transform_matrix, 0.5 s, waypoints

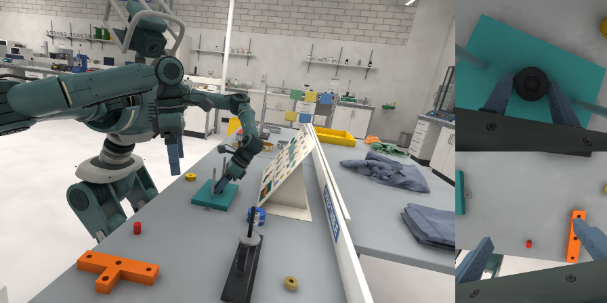R 333 -330 232, 16 6 -98, 33 -94 0, 110. L 368 -5 37, -49 -9 -87, -18 98 -1, 46. Base. Camera 571 -902 448, -19 94 -28, 97 23 11
right matrix: 0.929 0.331 0.163 0.333 0.326 -0.944 0.059 -0.330 0.173 -0.001 -0.985 0.232; gripper: 0.110
left matrix: -0.855 -0.180 -0.486 0.368 -0.154 0.984 -0.094 -0.005 0.495 -0.005 -0.869 0.037; gripper: 0.046
base: 0.000 0.000 0.000

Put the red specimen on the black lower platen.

right matrix: 0.883 0.436 0.173 0.327 0.428 -0.900 0.084 -0.330 0.192 0.000 -0.981 0.223; gripper: 0.104
left matrix: -0.855 -0.180 -0.487 0.367 -0.154 0.984 -0.094 -0.004 0.496 -0.005 -0.868 0.060; gripper: 0.056
base: -0.001 0.000 0.000
